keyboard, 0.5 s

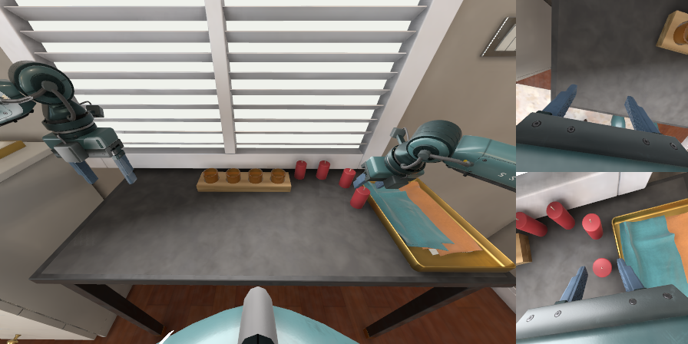R 325 339 376, 1 90 44, 100 0 -1, 55. L -357 268 320, 1 100 2, 100 -1 -1, 87. Base. Head 0 38. Camera 434, 0 62 79, 100 0 0

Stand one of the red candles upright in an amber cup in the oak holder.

R> f8 L> z3
